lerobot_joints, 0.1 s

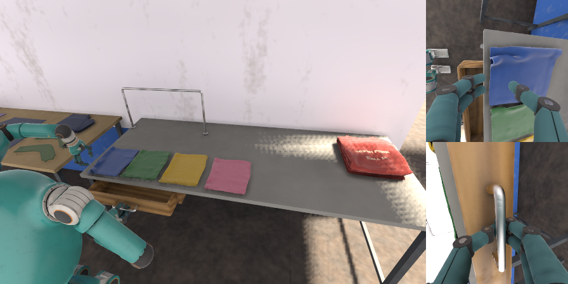R joints 20 41 -68 128 -56 -78 -94, 355 -134 717, 93 2 -37, -37 -1 -93, 0, tips 0 -1 143, 12 4 145, -12 3 145. L joints 105 65 -72 121 -99 86 82, 476 135 923, 26 1 -97, 97 1 26, 39, tips 0 29 145, 12 -28 147, -12 -27 147. Torso joints 415. Base. Camera -315 -874 1683, 80 24 -55, 26 -96 -6
{"right_j1.pos": 20.2, "right_j2.pos": 41.1, "right_j3.pos": -67.5, "right_j4.pos": 127.6, "right_j5.pos": -56.5, "right_j6.pos": -77.8, "right_j7.pos": -94.0, "right_grip.pos": 0, "right_thumb_x.pos": 0.0, "right_thumb_y.pos": -1.1, "right_thumb_z.pos": 142.5, "right_index_x.pos": 11.5, "right_index_y.pos": 3.6, "right_index_z.pos": 144.9, "right_middle_x.pos": -11.5, "right_middle_y.pos": 3.1, "right_middle_z.pos": 145.4, "left_j1.pos": 105.5, "left_j2.pos": 64.5, "left_j3.pos": -72.1, "left_j4.pos": 121.4, "left_j5.pos": -98.6, "left_j6.pos": 85.9, "left_j7.pos": 82.1, "left_grip.pos": 31, "left_thumb_x.pos": 0.0, "left_thumb_y.pos": 28.9, "left_thumb_z.pos": 145.5, "left_index_x.pos": 11.5, "left_index_y.pos": -27.7, "left_index_z.pos": 146.8, "left_middle_x.pos": -11.5, "left_middle_y.pos": -27.5, "left_middle_z.pos": 147.1, "t1.pos": 415.4, "forward.pos": 0.0, "left.pos": 0.0, "turn_left.pos": 0.0}

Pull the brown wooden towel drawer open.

{"right_j1.pos": 18.4, "right_j2.pos": 41.4, "right_j3.pos": -69.3, "right_j4.pos": 128.7, "right_j5.pos": -59.3, "right_j6.pos": -78.8, "right_j7.pos": -93.6, "right_grip.pos": 0, "right_thumb_x.pos": 0.0, "right_thumb_y.pos": 11.6, "right_thumb_z.pos": 134.8, "right_index_x.pos": 11.5, "right_index_y.pos": -8.0, "right_index_z.pos": 139.2, "right_middle_x.pos": -11.5, "right_middle_y.pos": -10.5, "right_middle_z.pos": 138.7, "left_j1.pos": 105.5, "left_j2.pos": 64.5, "left_j3.pos": -72.1, "left_j4.pos": 121.4, "left_j5.pos": -98.6, "left_j6.pos": 86.0, "left_j7.pos": 82.2, "left_grip.pos": 31, "left_thumb_x.pos": 0.0, "left_thumb_y.pos": 29.1, "left_thumb_z.pos": 145.5, "left_index_x.pos": 11.5, "left_index_y.pos": -28.3, "left_index_z.pos": 146.8, "left_middle_x.pos": -11.5, "left_middle_y.pos": -27.6, "left_middle_z.pos": 147.1, "t1.pos": 415.3, "forward.pos": -0.1, "left.pos": 0.1, "turn_left.pos": 0.0}
